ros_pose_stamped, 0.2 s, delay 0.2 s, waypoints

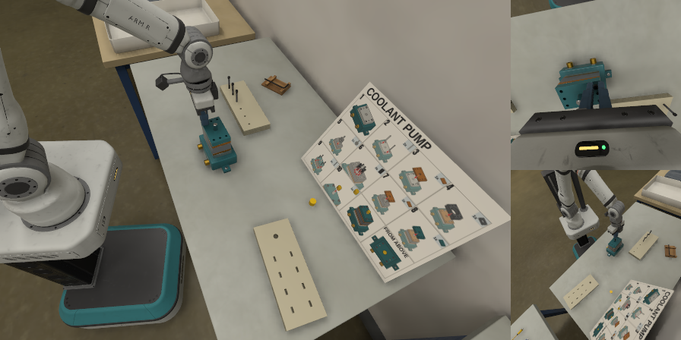R 452 202 128, 1 2 -100, -28 96 2, 9. Base. Camera 526 -362 693, 9 56 -83, 100 -8 5
pose: {position: {x: 0.4519, y: 0.2023, z: 0.1283}, orientation: {x: -0.140, y: 0.990, z: 0.008, w: 0.004}}
gripper: {position: 0.0089}
base: {forward: 0.0000, left: 0.0000, turn_left: 0.000}

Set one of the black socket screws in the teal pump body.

pose: {position: {x: 0.4519, y: 0.2022, z: 0.1283}, orientation: {x: -0.147, y: 0.989, z: 0.007, w: 0.002}}
gripper: {position: 0.0189}
base: {forward: -0.0002, left: 0.0000, turn_left: 0.000}
